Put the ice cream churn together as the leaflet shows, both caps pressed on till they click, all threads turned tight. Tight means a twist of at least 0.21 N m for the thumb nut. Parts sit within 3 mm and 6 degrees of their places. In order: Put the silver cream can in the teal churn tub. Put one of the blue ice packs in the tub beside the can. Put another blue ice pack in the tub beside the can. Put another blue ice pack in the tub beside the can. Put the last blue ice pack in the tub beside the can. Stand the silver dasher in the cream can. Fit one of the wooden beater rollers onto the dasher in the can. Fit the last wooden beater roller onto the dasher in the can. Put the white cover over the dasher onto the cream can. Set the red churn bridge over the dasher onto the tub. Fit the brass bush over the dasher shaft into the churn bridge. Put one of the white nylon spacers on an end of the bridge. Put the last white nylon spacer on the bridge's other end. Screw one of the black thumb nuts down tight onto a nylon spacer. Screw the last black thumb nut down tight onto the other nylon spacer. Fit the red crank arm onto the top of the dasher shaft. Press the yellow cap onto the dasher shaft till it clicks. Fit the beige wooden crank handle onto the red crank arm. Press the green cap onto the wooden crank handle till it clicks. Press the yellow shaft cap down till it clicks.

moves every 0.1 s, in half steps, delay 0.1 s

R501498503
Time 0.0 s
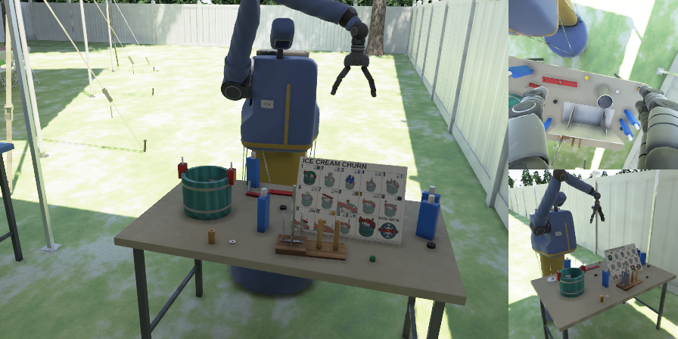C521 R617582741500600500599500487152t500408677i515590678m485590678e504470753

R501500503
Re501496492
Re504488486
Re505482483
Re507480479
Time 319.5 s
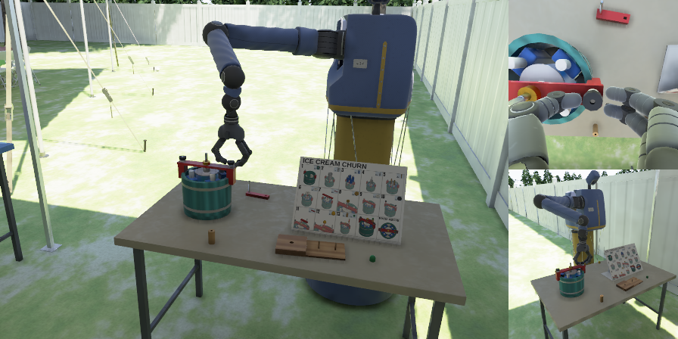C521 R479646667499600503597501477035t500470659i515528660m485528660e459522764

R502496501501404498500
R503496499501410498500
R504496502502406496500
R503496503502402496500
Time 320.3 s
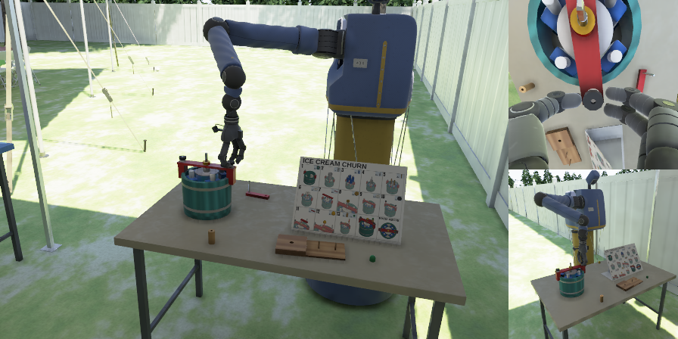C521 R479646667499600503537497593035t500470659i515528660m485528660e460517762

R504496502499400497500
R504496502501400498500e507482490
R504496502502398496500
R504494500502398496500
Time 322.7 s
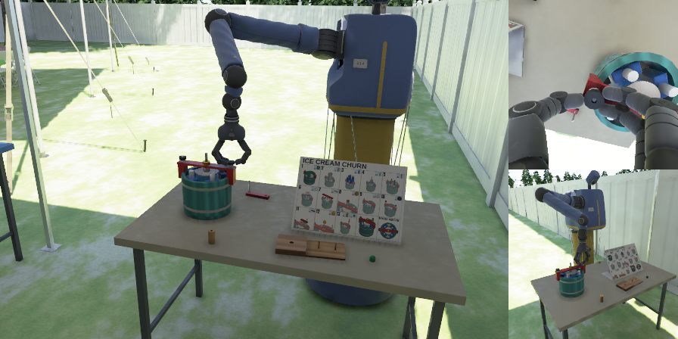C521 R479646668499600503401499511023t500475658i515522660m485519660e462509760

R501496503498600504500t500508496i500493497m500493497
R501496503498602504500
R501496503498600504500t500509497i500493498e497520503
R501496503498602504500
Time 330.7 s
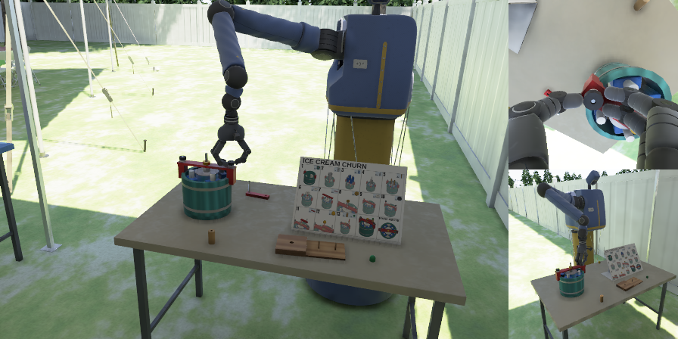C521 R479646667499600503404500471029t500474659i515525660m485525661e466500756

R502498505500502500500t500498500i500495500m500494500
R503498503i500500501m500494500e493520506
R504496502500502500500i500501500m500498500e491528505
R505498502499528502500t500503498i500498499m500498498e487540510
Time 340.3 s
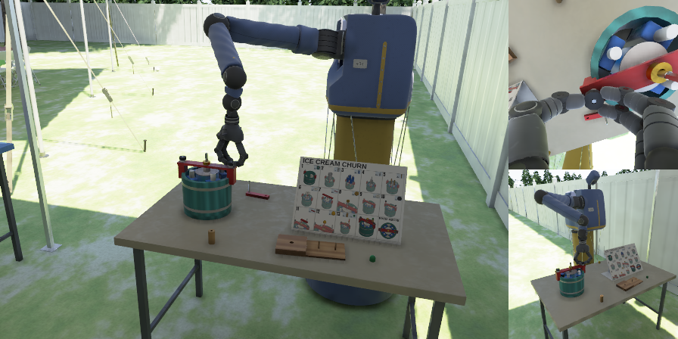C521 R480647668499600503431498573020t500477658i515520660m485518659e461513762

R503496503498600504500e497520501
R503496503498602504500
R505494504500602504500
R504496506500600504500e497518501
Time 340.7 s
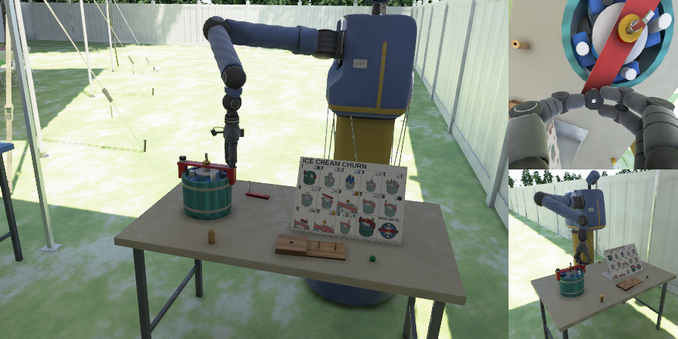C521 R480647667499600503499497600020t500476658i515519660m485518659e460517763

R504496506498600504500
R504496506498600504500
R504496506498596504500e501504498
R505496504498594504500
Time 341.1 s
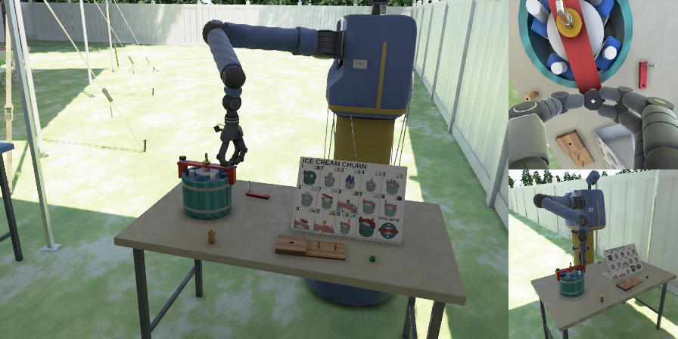C521 R480647667499600503565498576020t500476658i515518660m485517659e459520764

R505496504498596504500i500493496m500496499
R504496506498598504500e497516501
R506496507498602504500
R506496507498602504500
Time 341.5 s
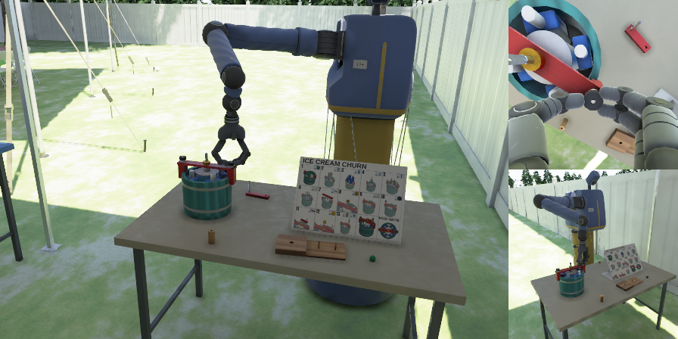C521 R479647667499600503599501515020t500476659i515518660m485518660e459522764

R506496507498600504500e500514500
R507496505498602504500e498512499
R507496505498602504500e497516501
R507496505498602504500e497516501
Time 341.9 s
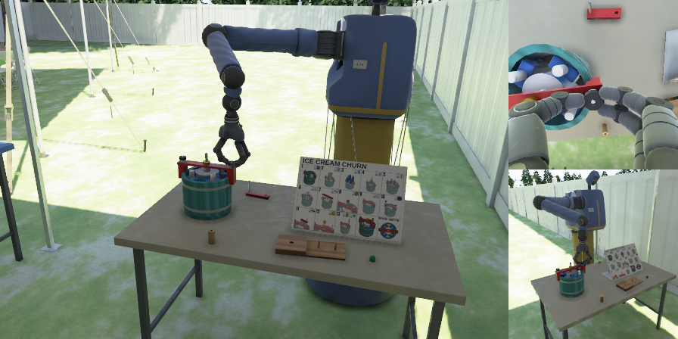C521 R479646667499600503583502444020t500476659i515518660m485518660e459524765

R507496505498600504500e501516498
R507496505498602504500e500516500
R507496505498602504500e501520498
R507496503498600504500e502516496
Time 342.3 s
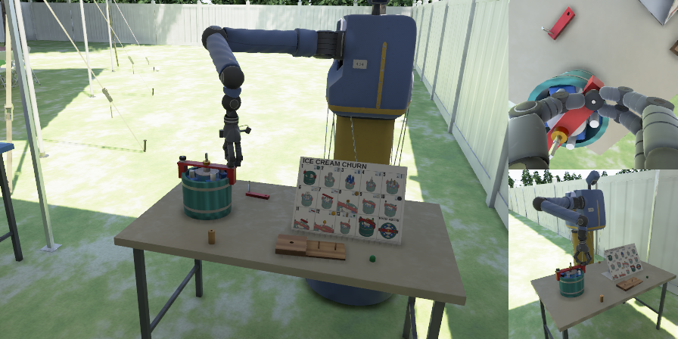C521 R479647668499600503524503403020t500476659i515519660m485519660e458527766

R507496503498600504500e499514497
R507496503498600504500e502516496
R505496502498602504500e500512496
R505496502498602504500
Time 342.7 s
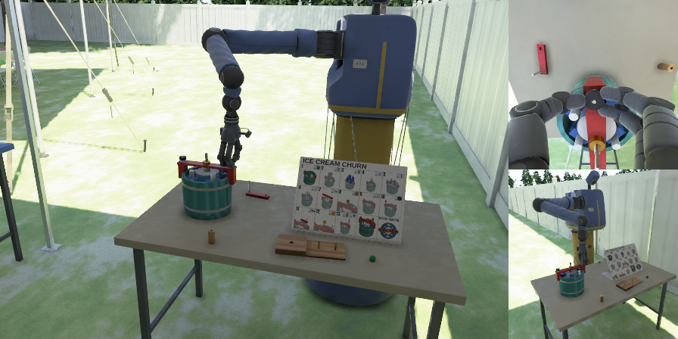C521 R479647668499600503453502412019t500477658i515519659m485519660e458529767

R506496501498598504500
R505496502499568502500
hold
R504496502500506500500
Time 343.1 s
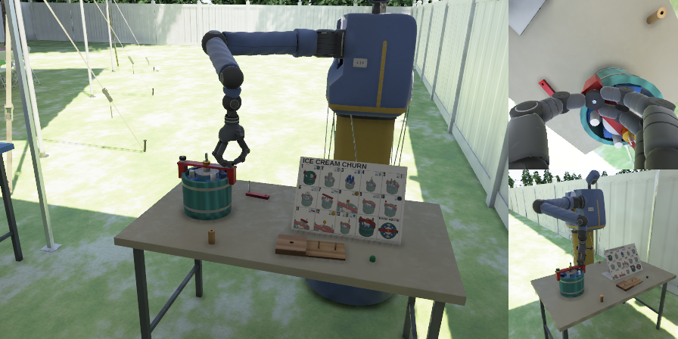C521 R480647668499600503412501452020t500477658i515520660m485519660e457532767

hold
hold
R503496499500498500500t500507497i500493497
Rt500503499i500497499m500498499e505492489
R503496499500498500500t500499500i500501500m500501500
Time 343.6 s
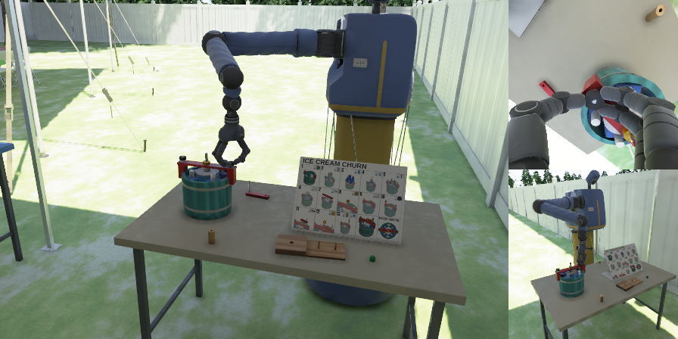C521 R480647668499600503412501453020t500477658i515520660m485519660e458532767

R503496499500492500500t500498499i500502500m500502500
R502496501501458498500t500497499i500503500m500503500e504480491
R502498501501424498500t500497500i500504500m500504500
R503494499501406498500t500494501i500506500m500508500e505482489
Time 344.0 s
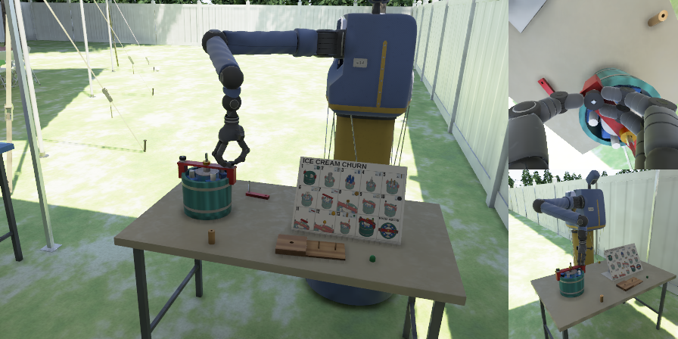C521 R479647668500600503419501442025t500474658i515522660m485521661e458530766

R504496502502400496500
R501496503502398496500t500498500m500504499
R501496503502400496500e503488493
R502496501501400498500t500501500
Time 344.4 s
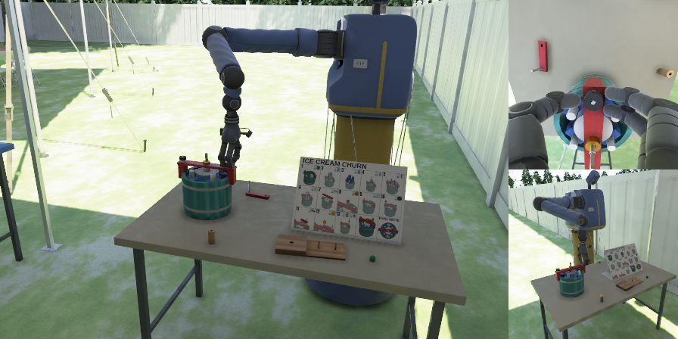C521 R479647668499600503476503403036t500469659i515527660m485528660e458527766

R504496500501400498500t500501500
R503498503502400496500e502492495
R501496503502400496500
R502496501502402496500
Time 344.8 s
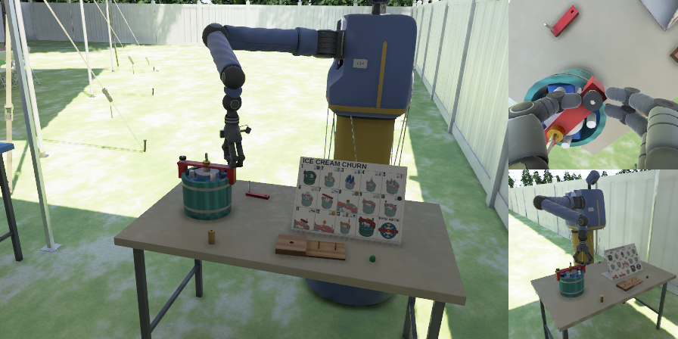C521 R480647668499600503548503412035t500470659i515528660m485528660e459524765

R504496502502400496500e504488491
R504496502502400496500
R502496501501402498500
R502498501501406498500
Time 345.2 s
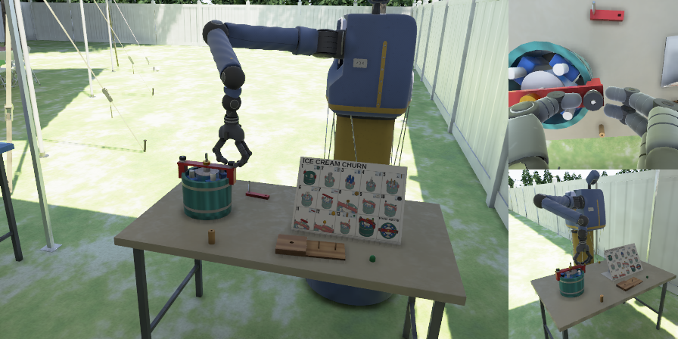C521 R479647668499600503594502466035t500470659i515528660m485528660e459521764

R502496501502408496500
R504496502502404496500
R504496502500400496500
R504496502502400496500e503488493
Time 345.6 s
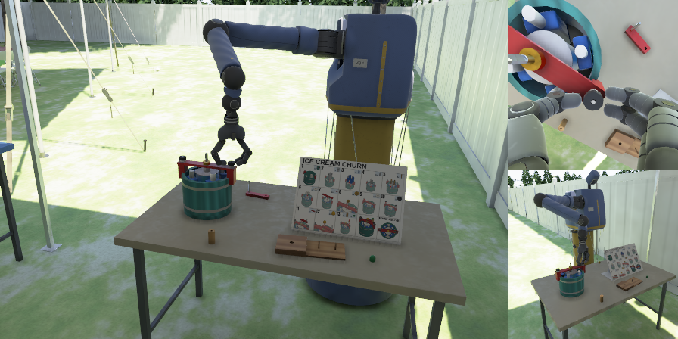C521 R479647667499600503594500534035t500470659i515528660m485528660e460519763

R503496503501400498500
R504496502501400498500e504486491
R501498503502400496500
R502496501502400496500e507482490
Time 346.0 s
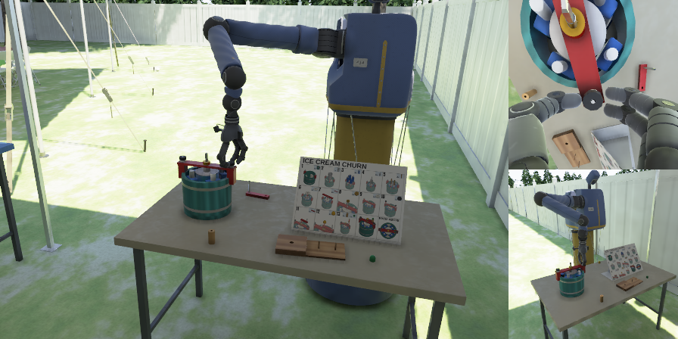C521 R479647668499600503547498588035t500470659i515528660m485528660e460516762

R504498502502400496500
R503494499500402496500
R504494502502402496500e506482492
R503496503501400498500
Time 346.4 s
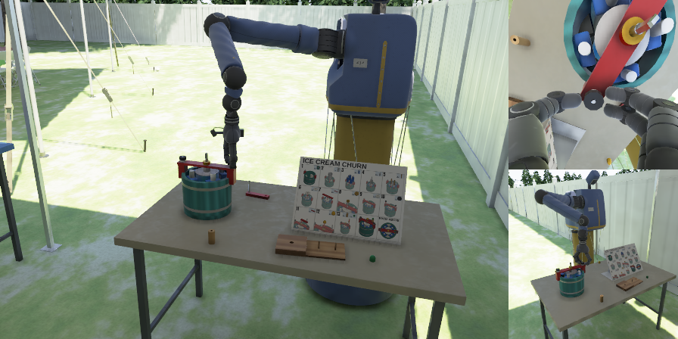C521 R479647667499600503476497597035t500470659i515528660m485528660e461513761

R504496502501400498500
R501496503502412496500e507484490
R502496501501448498500
hold
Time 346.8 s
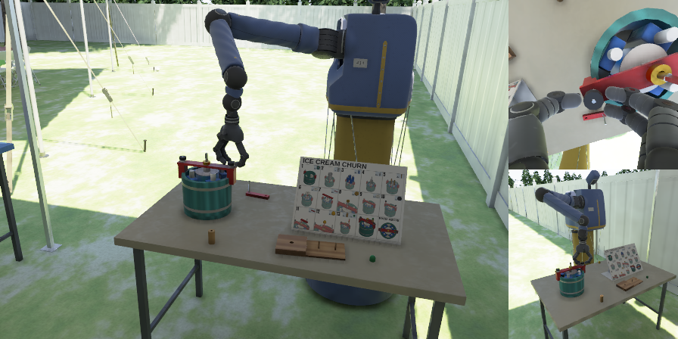C521 R479647668499600503419497558035t500470659i515528660m485528660e463508759

hold
R504496502t500502500i500499500m500499500
R505496502t500505500i500495500m500495500e494520504
R505496502500502500500e493526506
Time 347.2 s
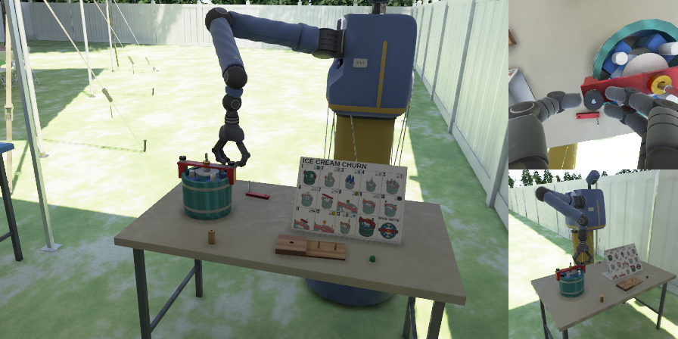C521 R480647668499600503414497552035t500471659i515528660m485528660e463507759

Rt500504500i500495500m500495500e493526506
Rt500503500i500495500m500495500
R504496502500506500500t500498500i500501500m500495500e493526506
R504498502499534502500i500501500m500495501e492536509
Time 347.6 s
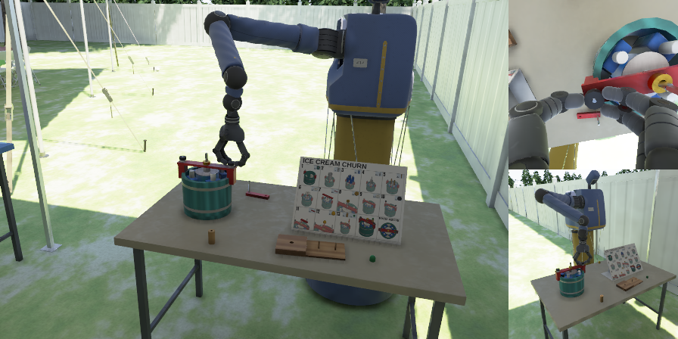C521 R480647668499600503415498552025t500475659i515522660m485522660e462511761

R504498502499562502500t500500499i500499499m500501500
R504498502498580504500t500507497i500494498m500497498
R503496499498590504500t500513495i500489496m500492496
R504496502498596504500t500515493i500487494m500488494e497516501
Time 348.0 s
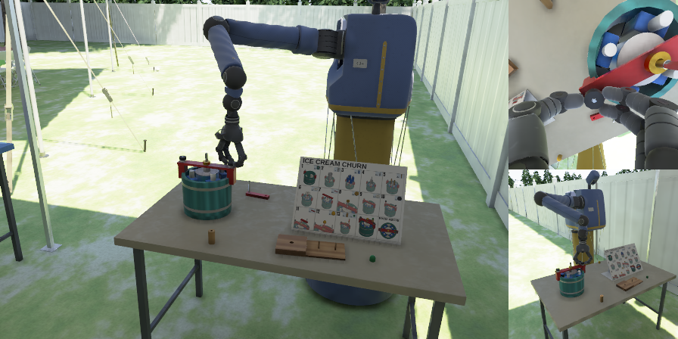C521 R480647668499600503441497581023t500475658i515522660m485520660e460517763

R504496502498598504500
R503496503498596504500t500515493i500486494m500489495e498514499
R503496503498592504500e499508497
R505496504498590504500
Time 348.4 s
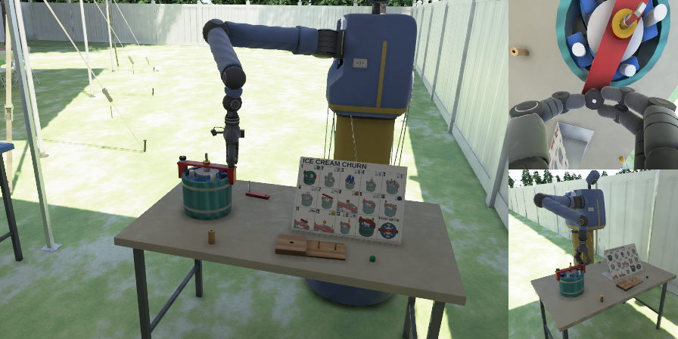C521 R480647667499600503507497600019t500477658i515520660m485517659e459520763

R505496504498592504500i500487494e500510500
R505496504498596504500
R505496504498598504500
R507496505498598504500
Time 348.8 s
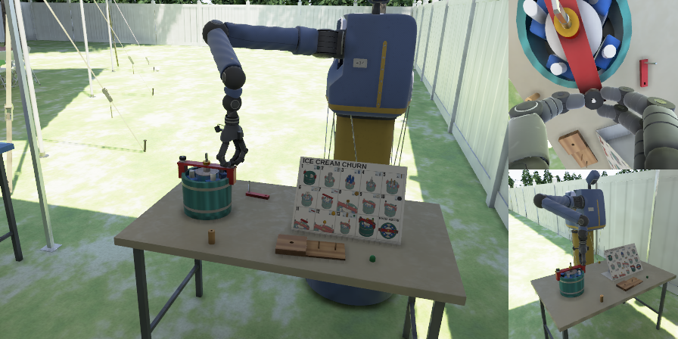C521 R480647667499600503568499573019t500477658i515520660m485517659e459521764

R506496507499598502500e497512501
R507496505499598502500
R507496505498588504500t500516491m500492496
R507496505498576504500
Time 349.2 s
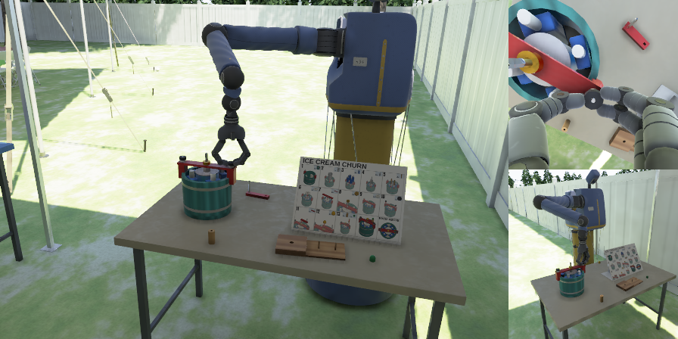C521 R479647667500600503599500511019t500476659i515519660m485516659e459524765

R507496505498568504500
R508496506499564502500e503508497
R508496506499564502500e504488491
R509496504499564502500e504488491
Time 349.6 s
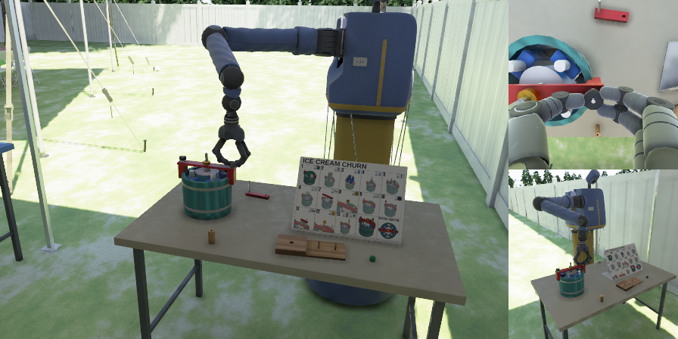C521 R479647667499600503591502459019t500476659i515519660m485517659e458526765

R509496504500564504500e503492493
R509496504498566504500
R507496503498566504500
R507496503499564502500
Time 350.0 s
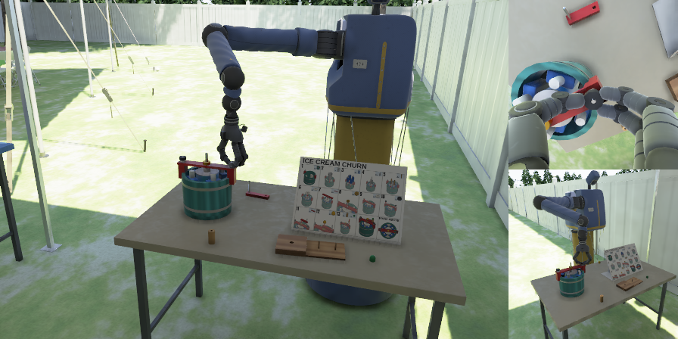C521 R479647667499600503562503422019t500476659i515519659m485517659e459525765

R507496503501546503500
hold
R508496501499504502500
hold
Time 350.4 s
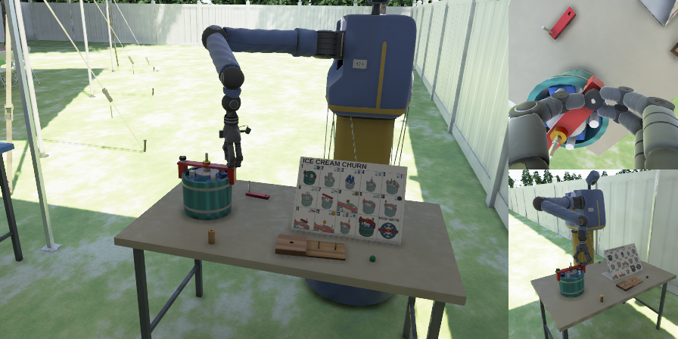C521 R479647668499600503534503406019t500476659i515519659m485517659e458526765

Rt500517490m500491497
R508496501501518503500t500518489i500487494m500490496e501498492
R508496501501544503500e506484485
R509496500499560502500t500518489e505488489
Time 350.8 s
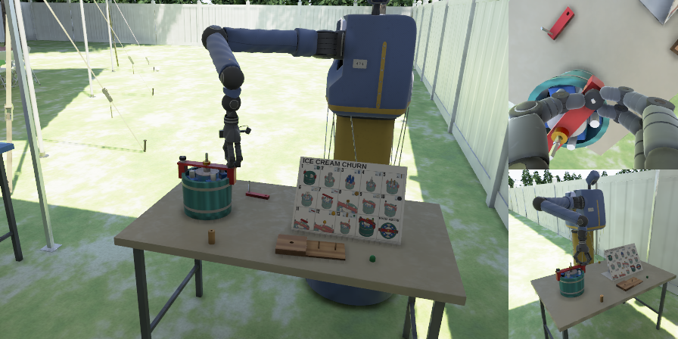C521 R479647668499600503529503404019t500477658i515519659m485517659e458526766

R509494500498564504500e502502496
R509496500499566502500
R509496500501564503500
R509496500501546503500
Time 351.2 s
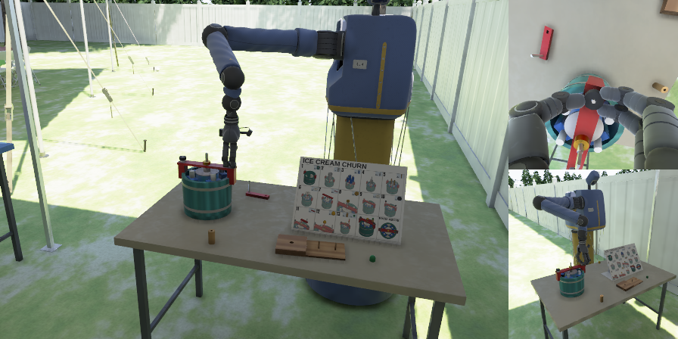C521 R479647668499600502484502401019t500477658i515519659m485517659e458525766

hold
R507496499499506502500
hold
hold
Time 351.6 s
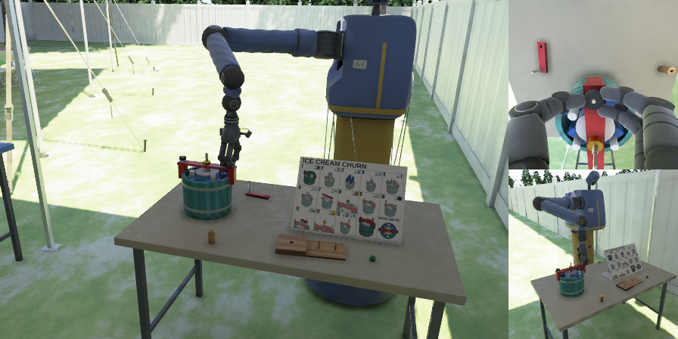C521 R479647668499600503464502407019t500477658i515519659m485517659e458526766

R502496501500500500500
hold
hold
hold
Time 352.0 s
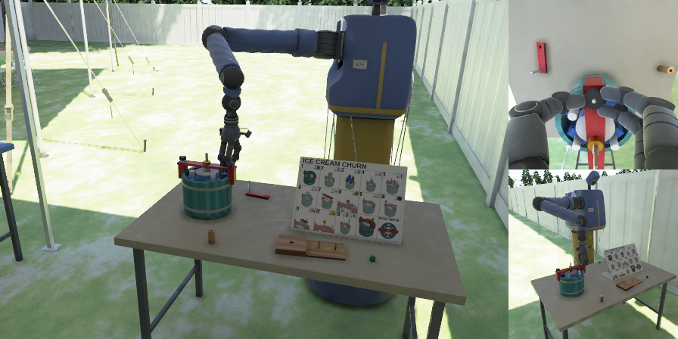C521 R479647668499600502464502407019t500477658i515519659m485517659e458526767

hold
R502496501500500500500
hold
hold
hold
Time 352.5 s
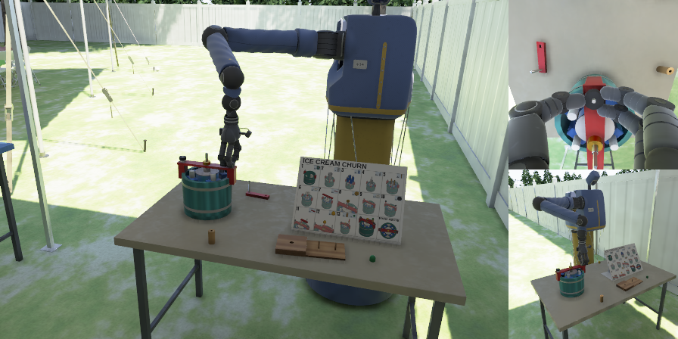C521 R479647668499600502465501406019t500477658i515520660m485517659e458526767

Rt500511494i500491497m500494498
Rt500502499i500498500m500499500
Rt500499500i500501500m500501500
Rt500498500i500502500m500502500
Rt500497499i500503499m500503499
R503498503t500495500i500506500m500508500
Rt500495500i500506500m500509500
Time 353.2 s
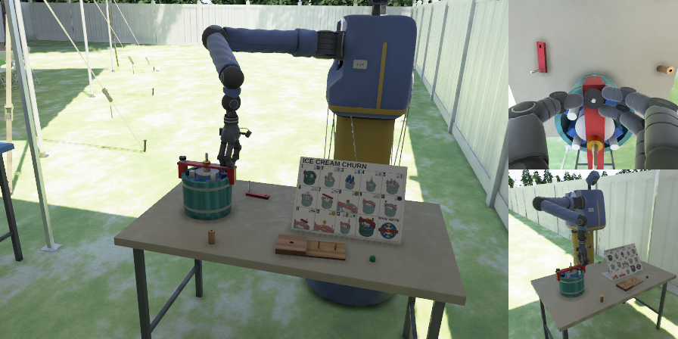C521 R479647668499600502464502407026t500473658i515523660m485520659e458526767

Rt500498500m500506500
Ri500502500m500502500
Rt500501500
Ri500499500
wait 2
R506472501502500501500e506476487
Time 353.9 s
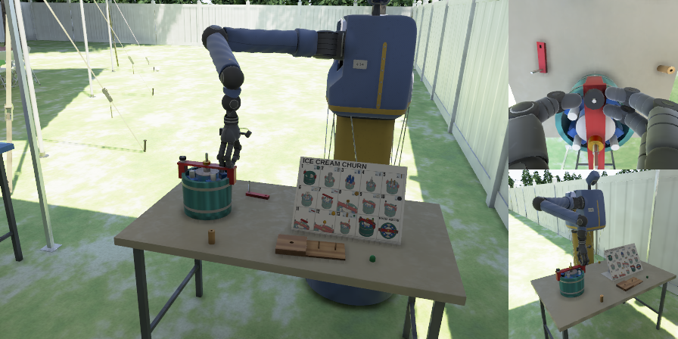C521 R479647668499600502464502407034t500470658i515528660m485527660e458526767

R512448503t500499500i500501500m500501500e506460492
R527440527500502500500e497466521
R541456562
R550474581498502499500
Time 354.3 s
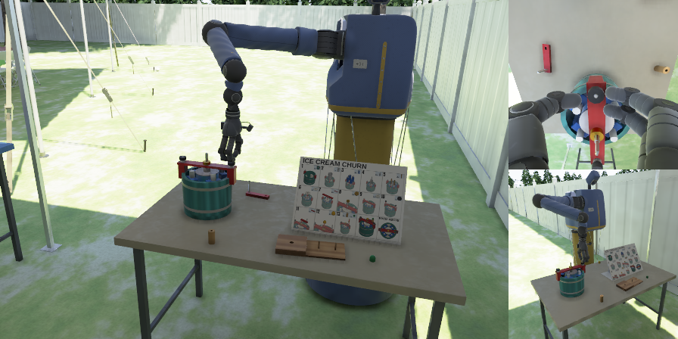C521 R481640670499600503464502407035t500470658i515528660m485528660e458520768

R553496589
R556512590500502500500e487514560
R557520589e488514558
R555532583501502498500e487524555
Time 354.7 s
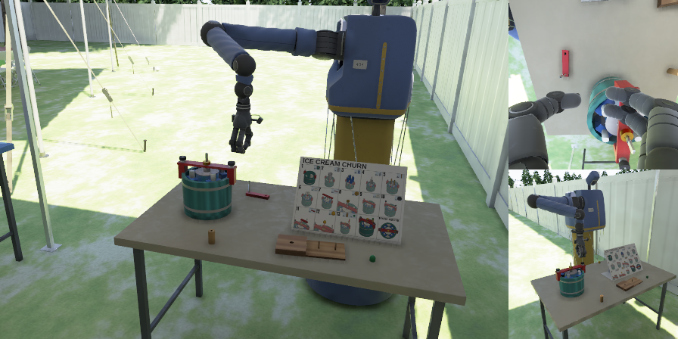C521 R492638688499600501462501407036t500470658i515528660m485528660e455522782

R550546579501502498500e487530549
R544564569e492530534
R538578558499502497500e496532524
R528588545
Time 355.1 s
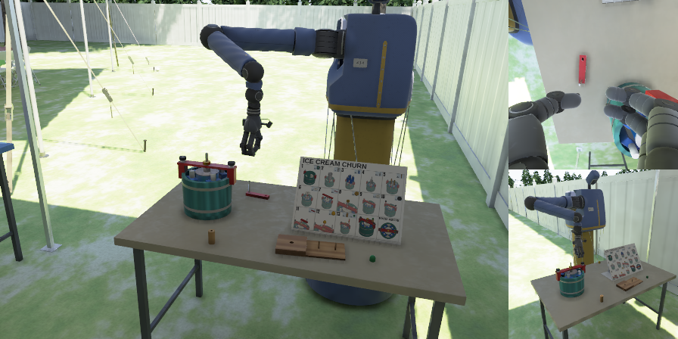C521 R502648704499600501461500408036t500470658i515528660m485528660e453527791

R522592534
R517598525
R512600516e502536481
R507598510497502501500e503534477
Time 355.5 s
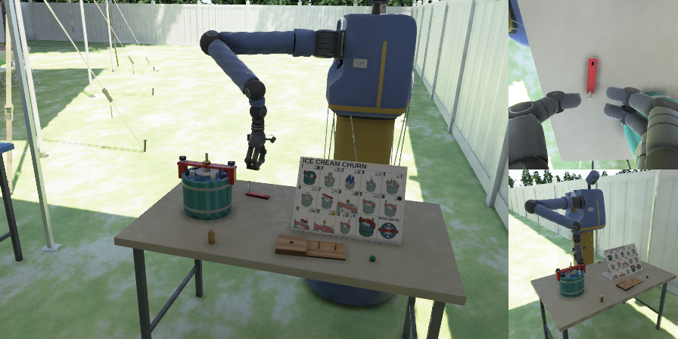C521 R507668711500600501460501408036t500470658i515528660m485528660e453534790

R504592506e503534477
R502574505e502538490
R501552503e502540501
R502524501e500530509
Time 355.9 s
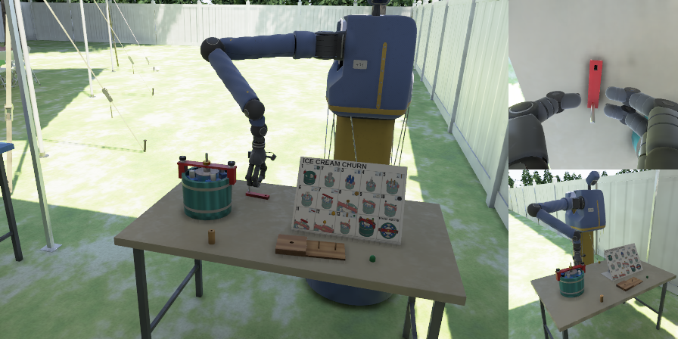C521 R508688713499600501460500409036t500470658i515528660m485528660e454542784

R502508501e499512508
hold
hold
hold
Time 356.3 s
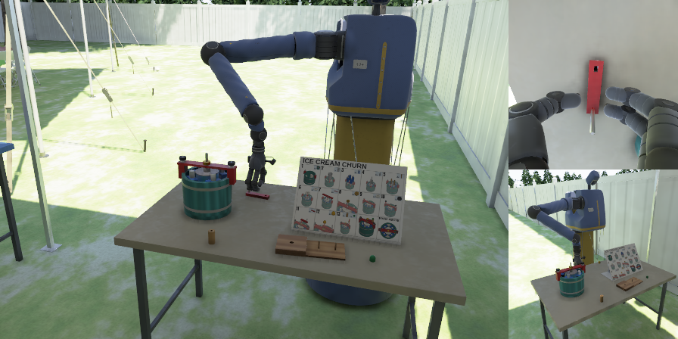C521 R507692713500600500460500409036t500470658i515528660m485528660e454545785

hold
hold
R503498499
hold
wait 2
